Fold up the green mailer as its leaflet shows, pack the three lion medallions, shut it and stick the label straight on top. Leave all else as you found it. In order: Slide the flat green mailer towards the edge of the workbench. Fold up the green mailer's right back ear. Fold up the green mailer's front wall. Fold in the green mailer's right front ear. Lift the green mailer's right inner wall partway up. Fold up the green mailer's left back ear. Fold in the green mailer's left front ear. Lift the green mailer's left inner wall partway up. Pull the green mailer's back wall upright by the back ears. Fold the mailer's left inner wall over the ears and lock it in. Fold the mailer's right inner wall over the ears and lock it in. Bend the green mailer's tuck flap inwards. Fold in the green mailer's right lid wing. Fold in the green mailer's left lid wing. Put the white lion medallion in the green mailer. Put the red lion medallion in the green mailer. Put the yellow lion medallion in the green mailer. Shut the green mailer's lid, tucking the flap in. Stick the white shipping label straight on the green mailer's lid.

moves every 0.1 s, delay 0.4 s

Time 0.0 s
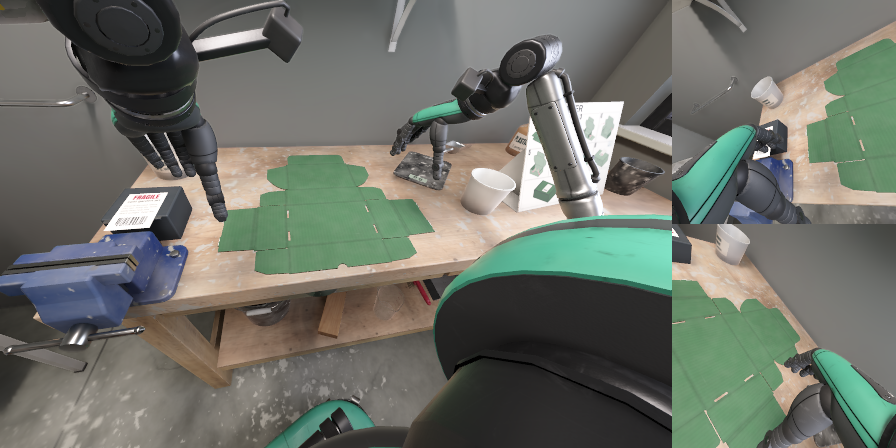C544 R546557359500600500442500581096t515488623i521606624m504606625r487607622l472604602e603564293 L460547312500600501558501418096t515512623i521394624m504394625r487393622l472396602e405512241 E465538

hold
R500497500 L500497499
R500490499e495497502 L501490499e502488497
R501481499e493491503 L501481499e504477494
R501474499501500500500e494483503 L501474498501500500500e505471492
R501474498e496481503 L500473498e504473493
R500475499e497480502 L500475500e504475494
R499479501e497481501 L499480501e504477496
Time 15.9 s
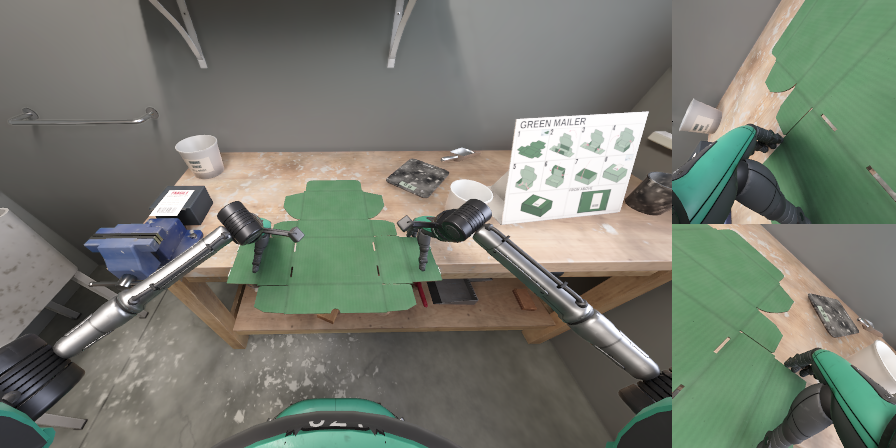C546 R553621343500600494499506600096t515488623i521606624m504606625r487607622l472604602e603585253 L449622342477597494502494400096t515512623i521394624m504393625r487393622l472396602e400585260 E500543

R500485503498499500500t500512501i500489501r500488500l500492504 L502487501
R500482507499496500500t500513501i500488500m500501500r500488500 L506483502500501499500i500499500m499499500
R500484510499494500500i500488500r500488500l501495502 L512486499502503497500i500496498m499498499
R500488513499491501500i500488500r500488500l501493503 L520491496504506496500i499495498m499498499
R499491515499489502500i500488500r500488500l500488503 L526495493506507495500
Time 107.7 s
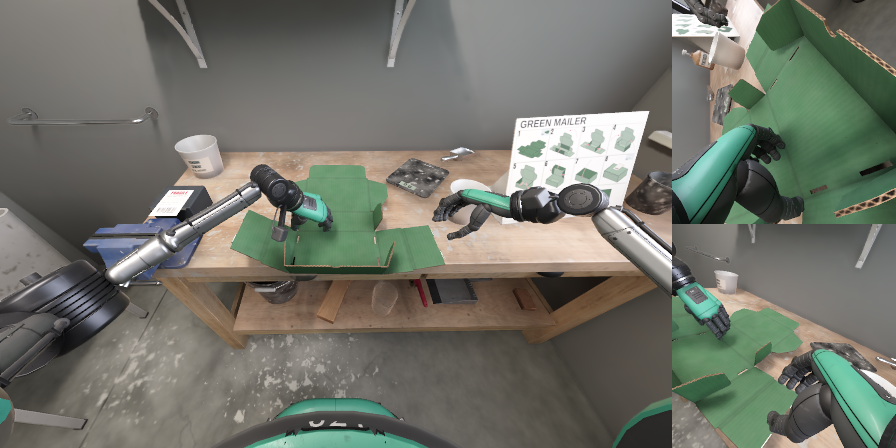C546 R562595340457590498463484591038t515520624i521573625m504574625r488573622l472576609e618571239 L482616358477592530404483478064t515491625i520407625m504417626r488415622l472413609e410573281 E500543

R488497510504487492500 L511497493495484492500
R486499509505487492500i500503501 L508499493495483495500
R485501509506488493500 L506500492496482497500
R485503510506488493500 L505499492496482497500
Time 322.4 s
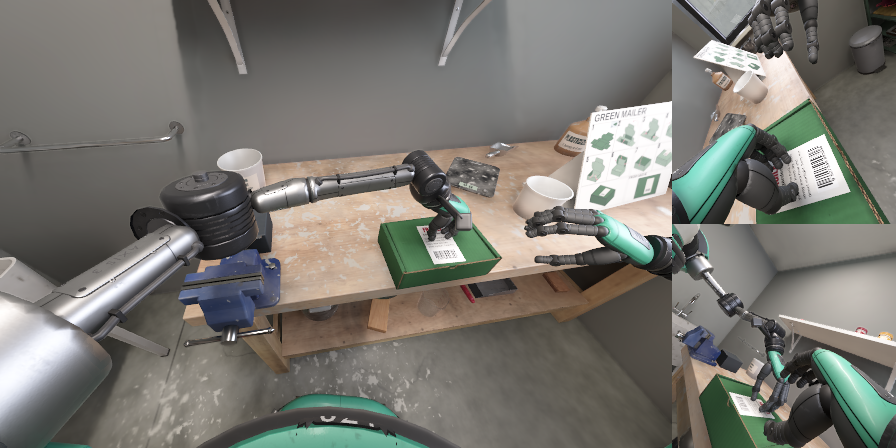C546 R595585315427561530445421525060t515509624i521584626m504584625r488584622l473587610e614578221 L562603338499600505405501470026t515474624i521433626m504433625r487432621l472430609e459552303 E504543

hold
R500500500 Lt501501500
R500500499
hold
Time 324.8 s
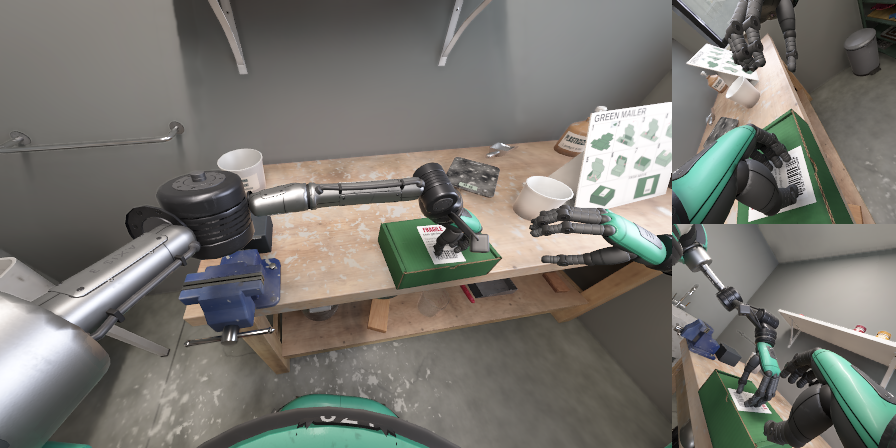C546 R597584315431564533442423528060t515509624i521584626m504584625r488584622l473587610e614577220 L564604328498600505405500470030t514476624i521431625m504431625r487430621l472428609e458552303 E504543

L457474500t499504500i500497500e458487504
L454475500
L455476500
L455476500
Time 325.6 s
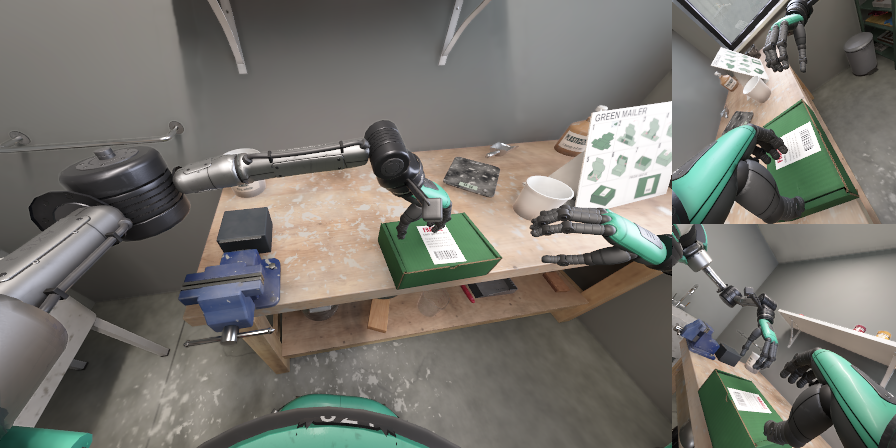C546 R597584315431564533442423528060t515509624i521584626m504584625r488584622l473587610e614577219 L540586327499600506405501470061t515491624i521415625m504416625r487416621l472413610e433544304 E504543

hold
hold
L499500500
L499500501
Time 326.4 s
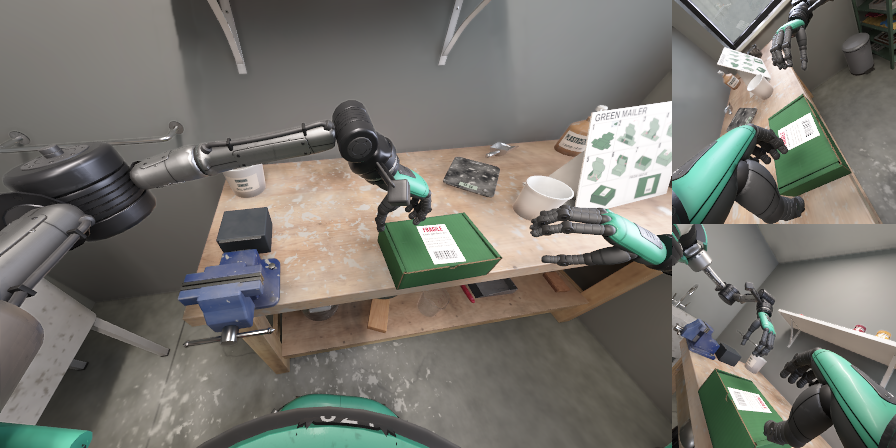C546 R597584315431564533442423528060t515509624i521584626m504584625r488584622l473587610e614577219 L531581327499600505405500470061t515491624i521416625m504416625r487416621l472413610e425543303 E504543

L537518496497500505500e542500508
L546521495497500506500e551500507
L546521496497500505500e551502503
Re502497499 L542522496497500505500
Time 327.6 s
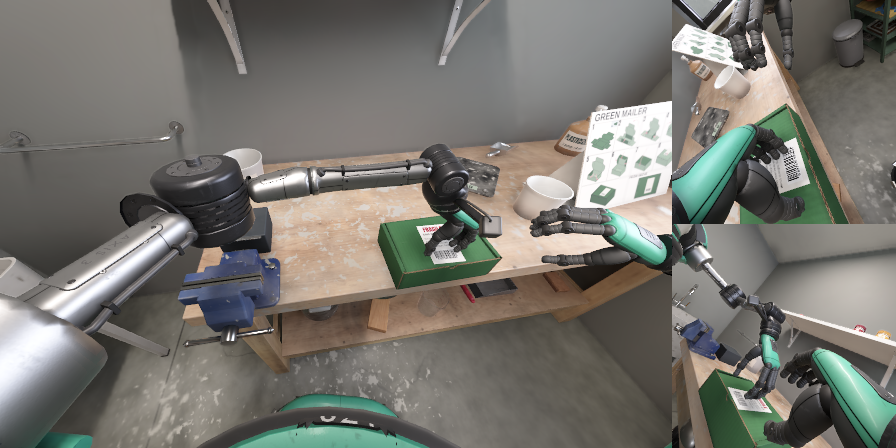C546 R597584315431564533442423528060t515509624i521584626m504584625r488584622l473587610e614576219 L559599325486599497406486470061t515491624i521416625m504415625r487416621l472413610e459547303 E504543

hold
L499503500
L499504500
L499505500
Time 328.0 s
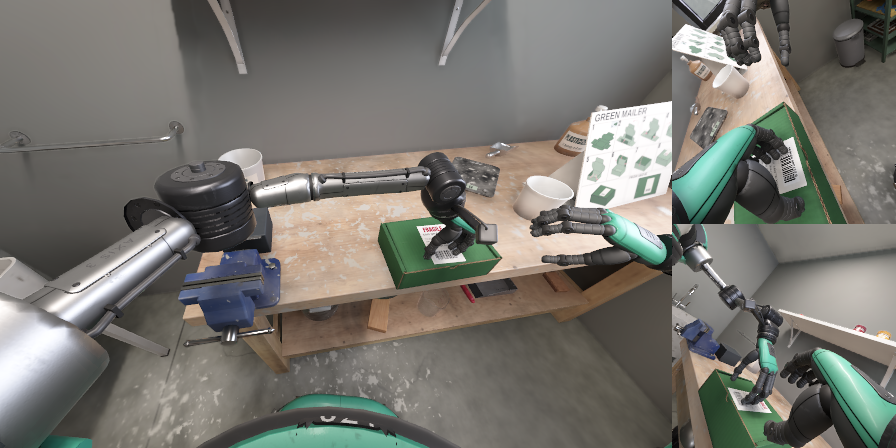C546 R597584315431564533442423528060t515509624i521584626m504584625r488584622l473587610e615576219 L559603325487599498406487470060t515491624i521416625m504416625r487416621l472413610e459549303 E504543

L499506500
hold
Lm501498501
Li500498501
Lm500497501
Lm500497501
L495497499i499498500m500497501
L489481499500500501500m500497501
L480469500
L467470499501500498500i500501500m500501500
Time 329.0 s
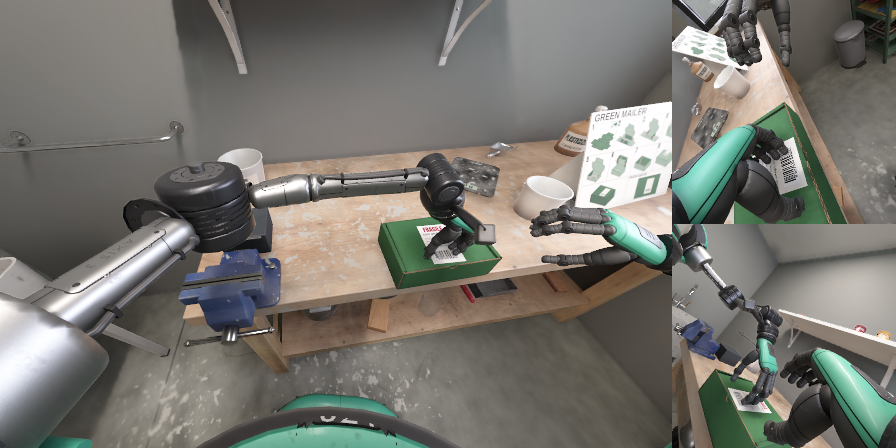C546 R597584315431564533442423528060t515509624i521584626m504584625r488584622l473587610e615576219 L559603325488599498405488470060t515491624i521417626m504417625r487416621l472413610e459549303 E504543

L457475498502500497500m500502499
L454477499502500497500e451490500
L455478499502501498500
L456478498502501498500
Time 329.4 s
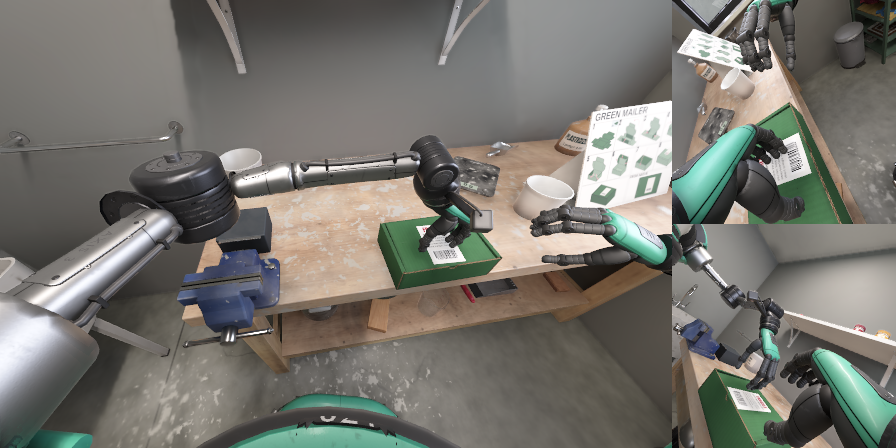C546 R597584315431564533442423528060t515509624i521584626m504584625r488584622l473587610e614576219 L553594324488599499405488470062t515491624i520415626m504414626r487416621l472413610e453546304 E504543

L455478498501500497500
L455479499501500497500
L465484499501500498500
L483492499
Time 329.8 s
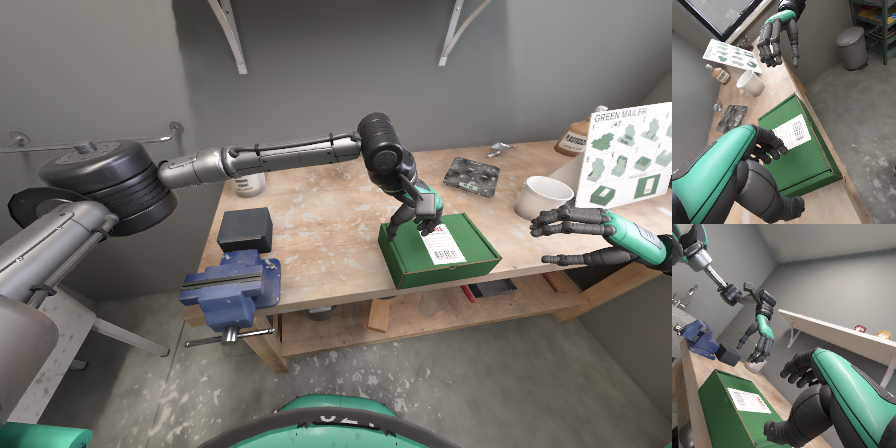C546 R597584315431564533442423528060t515509624i521584626m504584625r488584622l473587610e615576219 L534585324493600503405494470061t515491624i520416626m504416625r487416621l472413610e433543304 E504543

L496498500
hold
hold
hold
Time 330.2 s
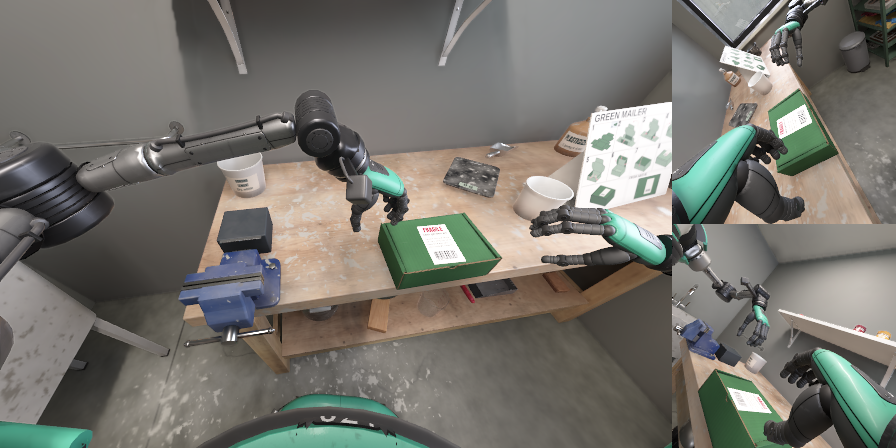C546 R597584315431564533442423528060t515509624i521584626m504584625r488584622l473587610e615576219 L518577324497600505405499470060t515491624i520416626m504416625r487416621l472413610e414541299 E504543

hold
hold
hold
hold
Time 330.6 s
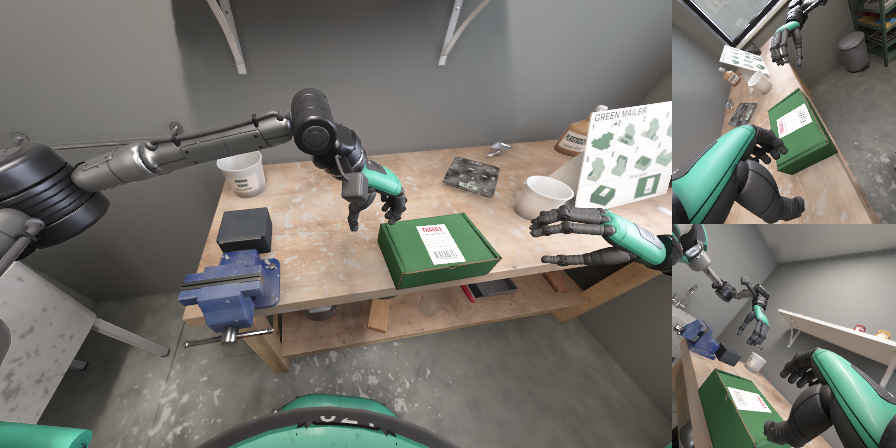C546 R597584315431564533442423528060t515509624i521584626m504584625r488584622l473587610e614576219 L517577324497600505405498470060t515491624i520416626m504416625r487416621l472413610e413541299 E504543

hold
hold
hold
hold
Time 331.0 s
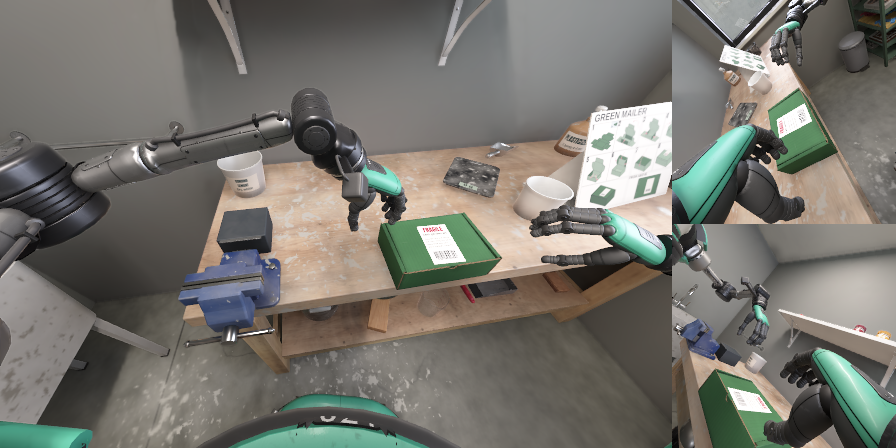C546 R597584315431564533442423528060t515509624i521584626m504584625r488584622l473587610e615576219 L517577324497600505405498470060t515491624i520416626m504416625r487416621l472413610e413541299 E504543

hold
hold
hold
hold
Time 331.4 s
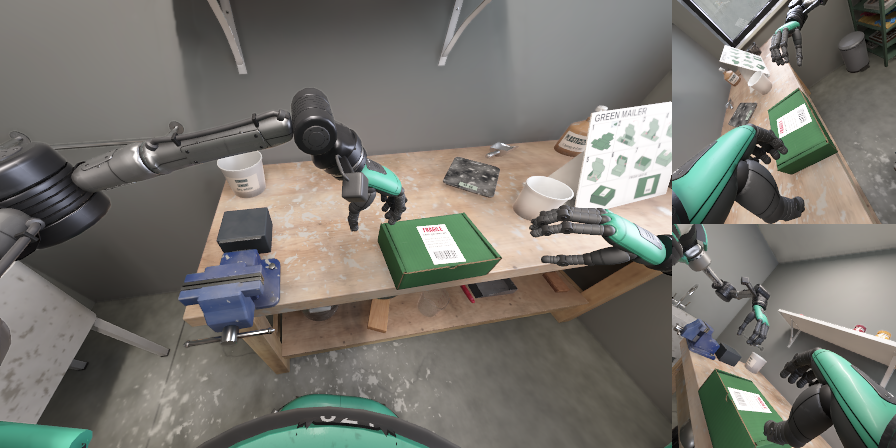C546 R597584315431564533442423528060t515509624i521584626m504584625r488584622l473587610e615576219 L517577324497600505405498470060t515491624i520416626m504416625r487416621l472413610e413541299 E504543

done
